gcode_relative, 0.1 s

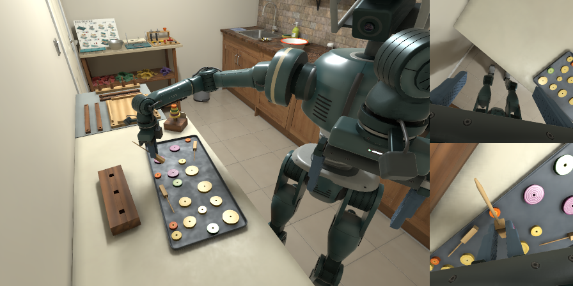R 347 -577 112, -2 3 -100, -85 -52 0, 15. L 474 81 403, 0 0 -100, 0 -100 0, 110. Base. Camera 807 68 690, -65 -49 -57, -60 80 0

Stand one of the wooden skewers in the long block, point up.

T1 G91 G1 X4.7 Y-6.2 Z2.8 A-2.4 B-1.8 C2.7 S0.0
